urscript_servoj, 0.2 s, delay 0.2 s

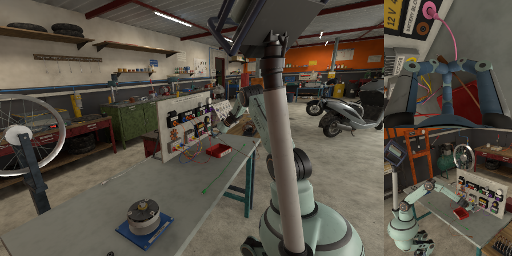R joints 46 36 80 -112 -47 -100, 566 -383 885, 70 12 -71, -69 -13 -71, 1, tips 0 -7 131, 9 2 133, -8 3 133. Torso joints 142. Base. Camera -164 689 1333, 63 -72 -28, -76 -65 -5
servoj([0.7988, 0.6339, 1.4007, -1.9557, -0.8204, -1.7378])
rq_move(253)
set_thumb([0.000, -0.007, 0.131])
set_index([0.009, 0.002, 0.133])
set_middle([-0.008, 0.003, 0.133])
set_torso([0.142])
set_base([0.000, 0.000, 0.0000])

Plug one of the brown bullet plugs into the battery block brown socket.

servoj([0.7226, 0.7519, 1.1835, -2.0055, -0.7681, -1.5690])
rq_move(255)
set_thumb([0.000, -0.003, 0.127])
set_index([-0.004, -0.002, 0.123])
set_middle([0.004, -0.002, 0.124])
set_base([0.000, 0.000, 0.0001])
